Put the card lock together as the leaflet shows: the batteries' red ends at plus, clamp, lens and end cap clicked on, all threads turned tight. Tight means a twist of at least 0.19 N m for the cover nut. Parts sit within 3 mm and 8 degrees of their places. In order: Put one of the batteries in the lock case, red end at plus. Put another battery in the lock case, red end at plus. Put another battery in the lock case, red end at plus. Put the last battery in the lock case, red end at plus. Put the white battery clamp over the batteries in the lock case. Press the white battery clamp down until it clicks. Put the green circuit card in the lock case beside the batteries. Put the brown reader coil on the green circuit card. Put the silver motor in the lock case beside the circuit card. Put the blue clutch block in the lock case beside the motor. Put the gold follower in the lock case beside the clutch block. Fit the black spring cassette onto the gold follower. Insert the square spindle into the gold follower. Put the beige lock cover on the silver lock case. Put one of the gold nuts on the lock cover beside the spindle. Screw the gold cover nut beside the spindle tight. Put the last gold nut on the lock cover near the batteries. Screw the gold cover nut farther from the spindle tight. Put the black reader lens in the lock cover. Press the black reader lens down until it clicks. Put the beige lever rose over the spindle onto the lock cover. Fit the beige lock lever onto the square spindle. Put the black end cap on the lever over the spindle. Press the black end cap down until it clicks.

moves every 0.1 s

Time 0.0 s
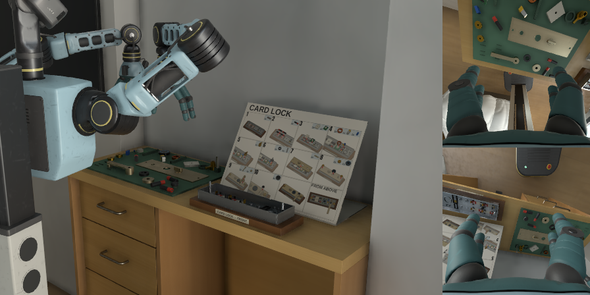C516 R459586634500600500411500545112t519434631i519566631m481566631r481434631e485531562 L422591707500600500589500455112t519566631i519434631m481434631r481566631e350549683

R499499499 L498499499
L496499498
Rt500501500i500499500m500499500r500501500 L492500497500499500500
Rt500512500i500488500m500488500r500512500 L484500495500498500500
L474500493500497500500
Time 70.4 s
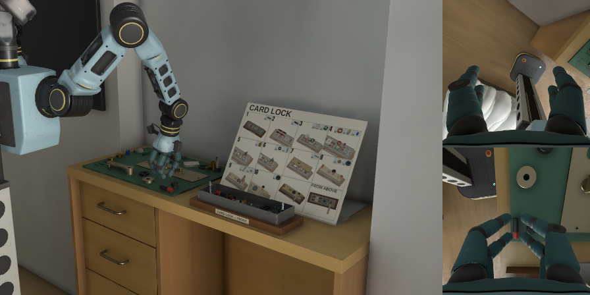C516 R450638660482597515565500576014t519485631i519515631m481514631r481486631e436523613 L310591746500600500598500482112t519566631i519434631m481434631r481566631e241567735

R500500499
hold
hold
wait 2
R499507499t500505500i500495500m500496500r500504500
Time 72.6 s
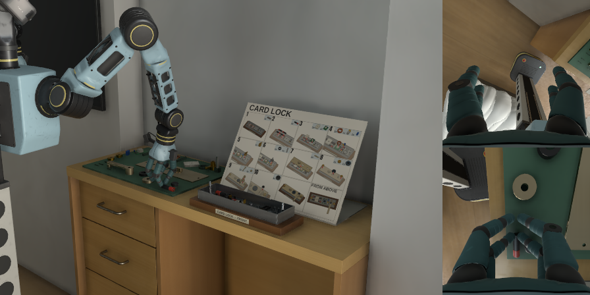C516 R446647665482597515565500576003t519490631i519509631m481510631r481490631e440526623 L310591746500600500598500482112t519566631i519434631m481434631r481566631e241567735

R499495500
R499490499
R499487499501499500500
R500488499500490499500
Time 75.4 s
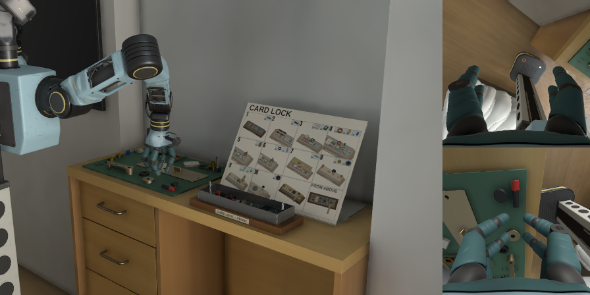C516 R446638665494600506433500425021t519481631i519518631m481519631r481482631e445542598 L310591746500600500598500482112t519566631i519434631m481434631r481566631e241567735

R499503499500495500500
R499503499
R499503499
hold
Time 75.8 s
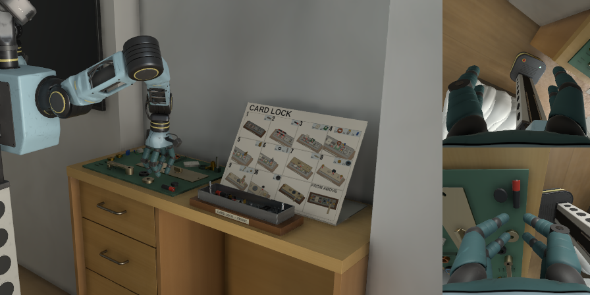C516 R446639665493600505435500424021t519481631i519518631m481519631r481482631e446543598 L310591746500600500598500482112t519566631i519434631m481434631r481566631e241567735

hold
hold
R501499499500490499500t500504500i500496500m500496500r500504500
R502498499499479498500t500507498i500491497m500491497r500509497
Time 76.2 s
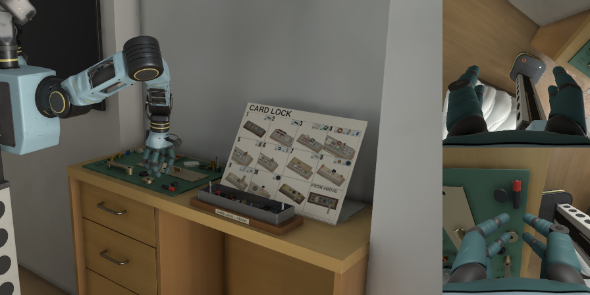C516 R446639665494600505439500421018t519483631i519517631m481517631r481483631e446543598 L310591746500600500598500482112t519566631i519434631m481434631r481566631e241567735

R503497499498466497500t500504500i500497500m500496500r500503500
R502498498498456496500t500508497i500489496m500489496r500511496
R502498498498450495500t500499500i500502501m500502501r500498501
R502499497499448495500i500502501
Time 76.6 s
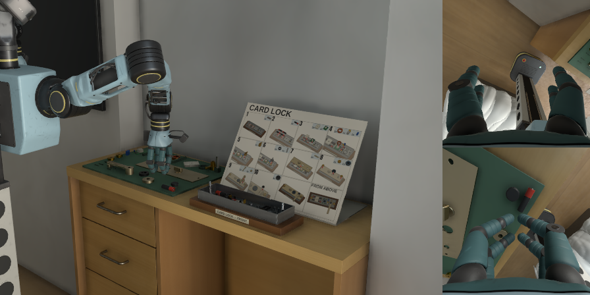C516 R447638665497600501483500401006t519488630i519511629m481511629r481489629e448545598 L310591746500600500598500482112t519566631i519434631m481434631r481566631e241567735

R503498498500448494500m500505502e500500500
R504498498501448494500t500498501
R504498498502447494500r500499501
R505499498502447495500
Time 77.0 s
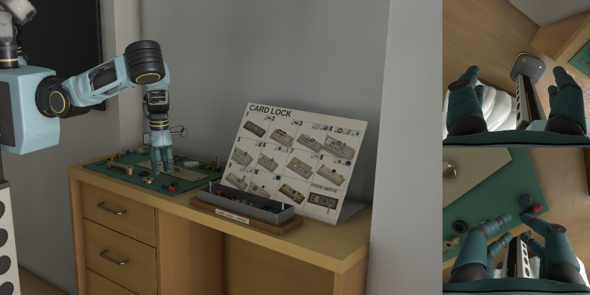C516 R449638665503600502542500409013t519485631i519514631m481514631r481485631e447546597 L310591746500600500598500482112t519566631i519434631m481434631r481566631e241567735

R505499498503447495500
R506499498504447496500
R505499497505447496500
R504498497505447497500
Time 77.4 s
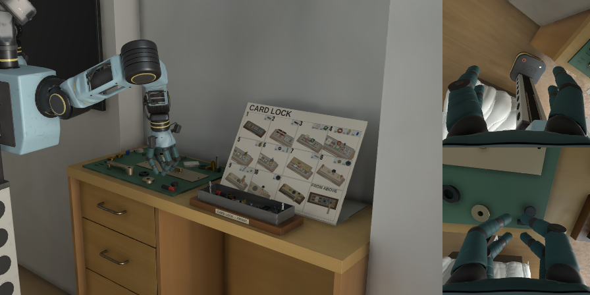C516 R451638664504600509586501448013t519485631i519514631m481514631r481485631e445545594 L310591746500600500598500482112t519566631i519434631m481434631r481566631e241567735

R502498495505448497500
R501498495505448498500
R500499494506447499500
R499499495506447500500
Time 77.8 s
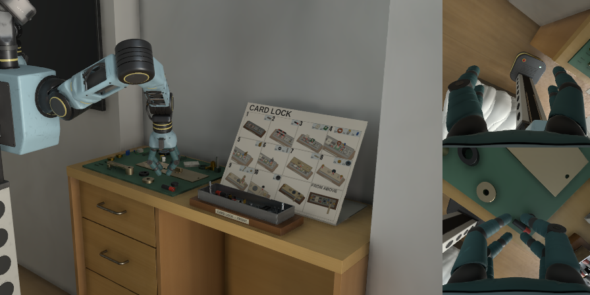C516 R451637663499599516600500505013t519485631i519514631m481514631r481485631e442544590 L310591746500600500598500482112t519566631i519434631m481434631r481566631e241567735

R500499495506447501500
R500499495505448501500
R501499496504453502500
R501499497503459502500
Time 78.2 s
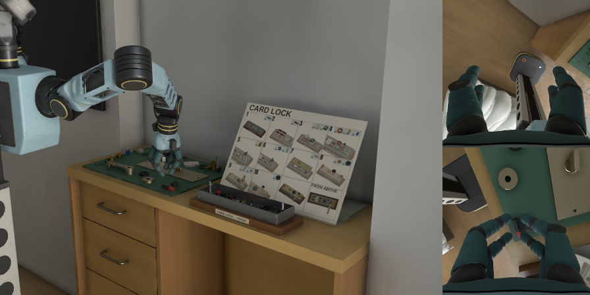C516 R451637662487598518582500558013t519485631i519514631m481514631r481485631e441548586 L310591746500600500598500482112t519566631i519434631m481434631r481566631e241567735

R500500498502470502500
R500500498502480501500
R500502499501489501500
R500503499
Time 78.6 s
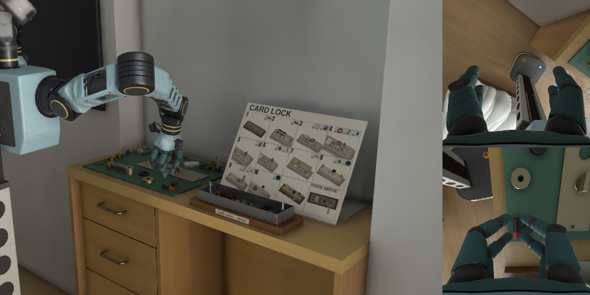C516 R451638661482597516566500575013t519485631i519514631m481514631r481485631e443551586 L310591746500600500598500482112t519566631i519434631m481434631r481566631e241567735

hold
R499502499
R499501499
hold
hold
